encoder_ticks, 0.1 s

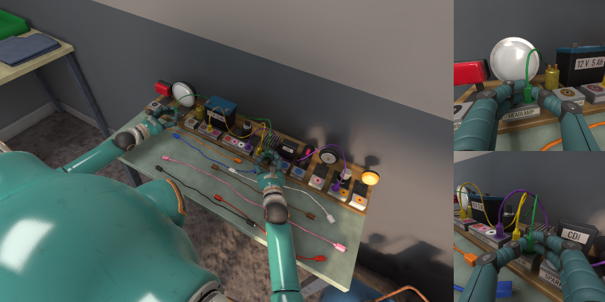R joints 20 25 -25 94 -151 5 -101, 568 -103 57, 86 51 -5, 51 -85 15, 5, tips 0 -10 144, 12 11 146, -12 13 147. L joints 9 31 -7 95 -164 4 -82, 570 315 56, 98 -18 -6, -19 -98 -11, 6, tips 0 10 144, 12 -12 146, -12 -14 147. Torso joints 477. Base. Camera 12 -221 729, 57 29 -77, 50 -86 5
2273,2332,1765,3122,329,2107,896,5,0,-10,144,12,11,146,-12,13,147,2156,2397,1971,3132,187,2092,1110,6,0,10,144,12,-12,146,-12,-14,147,477,0,0,2048

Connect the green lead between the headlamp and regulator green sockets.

2274,2308,1798,3129,406,2185,799,0,0,10,133,12,-6,138,-12,-6,139,2163,2397,1979,3139,287,2147,1011,0,0,-10,133,12,6,138,-12,6,138,474,0,0,2048
